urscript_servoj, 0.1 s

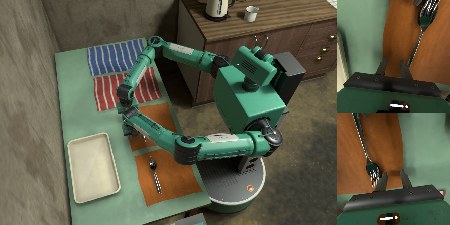R joints 91 44 -94 95 91 -86 -38, 623 -236 825, 0 2 -100, 100 -2 0, 37. L joints 105 0 -116 73 114 -69 -26, 623 -91 827, -1 -4 -100, -100 2 1, 36. Torso joints 494. Base. Camera 721 729 2139, -20 -56 -80, -95 31 2
servoj([1.5847, 0.7708, -1.6342, 1.6631, 1.5881, -1.4981, -0.6548]) # right
rq_move(169) # right
servoj([1.8363, 0.0032, -2.0172, 1.2792, 1.9981, -1.2057, -0.4504]) # left
rq_move(172) # left
set_torso([0.494])
set_base([0.000, 0.000, 0.0000])

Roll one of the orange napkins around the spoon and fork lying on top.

servoj([1.5801, 0.7728, -1.6363, 1.6673, 1.5831, -1.4929, -0.6530]) # right
servoj([1.8306, -0.0018, -2.0199, 1.2789, 1.9925, -1.1980, -0.4445]) # left
